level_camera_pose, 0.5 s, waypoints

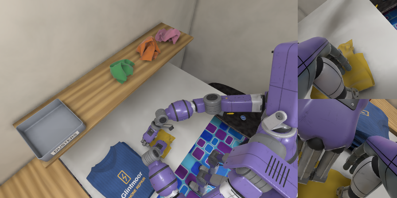R 13 1003 335, 1 100 0, -70 0 -71, 36, tips 15 21 124, 21 72 125, 4 72 125, -13 72 122. L 78 1003 274, 0 100 0, -52 0 -85, 36, tips 15 -21 124, 21 -72 126, 4 -72 125, -12 -73 122. Base. Camera 1826, 0 83 56, 100 0 0
R503751334501600500430500429036t500500500i500500500m500500500r500500500 L519751318500600500448500415036t500500500i500500500m500500500r500500500 B500500500

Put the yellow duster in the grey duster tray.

R503745334501600500430500429036 L519745318500600500448500415037m500499500
